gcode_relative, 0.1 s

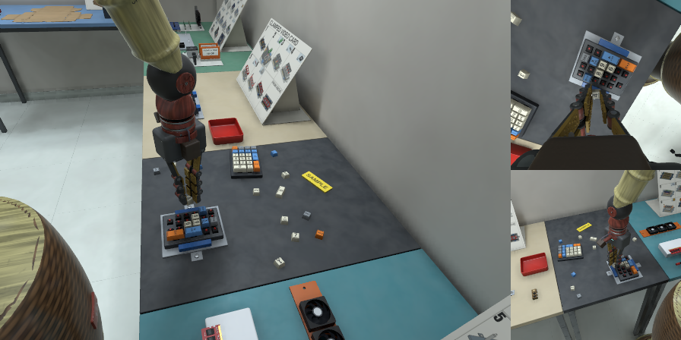R 412 172 72, 1 0 -100, -94 -34 -1, 14. Camera 349 -346 552, 31 72 -62, 93 -37 5

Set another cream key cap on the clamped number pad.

G91 G1 X-3.2 Y-4.9 Z-1.2 A0.1 B0.0 C-6.3 S10.0
